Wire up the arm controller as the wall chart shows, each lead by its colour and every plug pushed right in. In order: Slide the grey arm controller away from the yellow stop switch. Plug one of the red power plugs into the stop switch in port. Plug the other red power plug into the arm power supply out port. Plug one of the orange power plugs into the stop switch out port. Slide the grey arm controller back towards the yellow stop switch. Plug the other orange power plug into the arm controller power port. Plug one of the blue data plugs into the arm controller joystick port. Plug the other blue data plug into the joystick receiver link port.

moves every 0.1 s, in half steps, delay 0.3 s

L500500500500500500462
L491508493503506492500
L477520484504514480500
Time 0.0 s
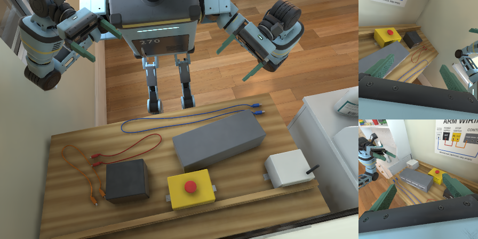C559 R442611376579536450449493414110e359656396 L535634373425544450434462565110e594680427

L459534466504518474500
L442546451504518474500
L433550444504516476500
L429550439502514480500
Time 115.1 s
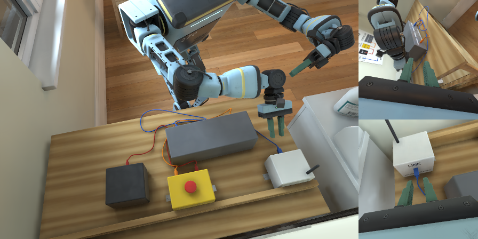C559 R583693342513567427402500482025e499647370 L603674397418540459521587544025e631679490

R485480531
R495494511
hold
hold
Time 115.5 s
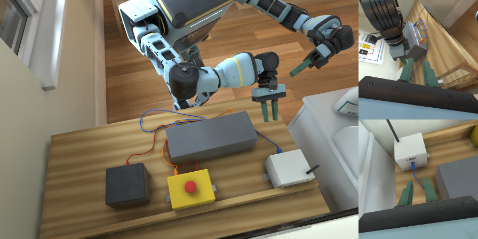C559 R578686353514567427402500481025e498644369 L603674397418540459521587544025e631679490

hold
hold
hold
hold
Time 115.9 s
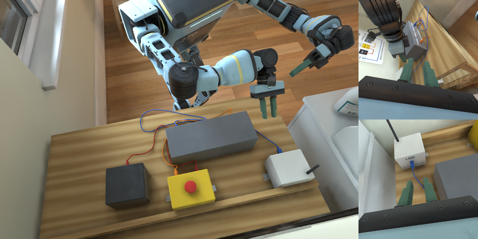C559 R577685354513567427402499482025e498643369 L603674397418540459521587544025e631679490

hold
hold
hold
hold
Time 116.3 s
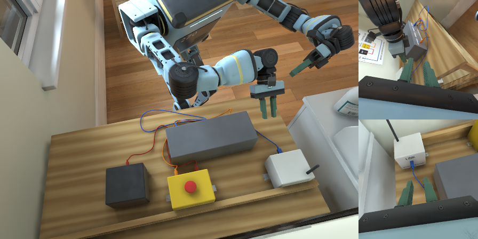C559 R577685354513567427402499482025e498644369 L603674397418540459521587544025e631679490

hold
hold
hold
hold
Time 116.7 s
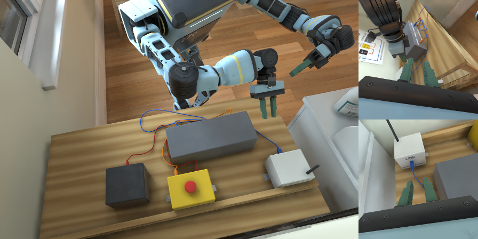C559 R577685354513567427402499482025e498644369 L603674397418540459521587544025e631679490

done
